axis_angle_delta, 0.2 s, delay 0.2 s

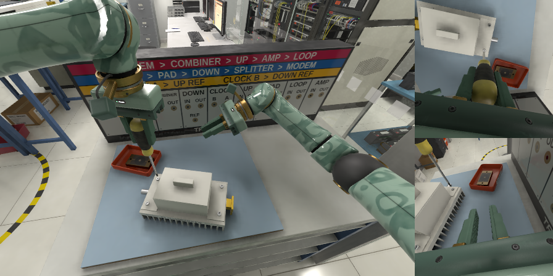R 566 -56 128, -9 88 -46, 100 10 -1, 20. L 448 99 232, -1 0 -100, 30 95 0, 29. Base. Head -7 44. Camera 162 -10 493, 71 -9 -70, -12 -99 0

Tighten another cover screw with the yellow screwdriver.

right position: 0.0 0.0 0.0
left position: -0.2 -0.7 6.2; rotation: 0.01 0.00 1.00 46.0; gripper: 0.0
base: 0.0 0.0 0.0
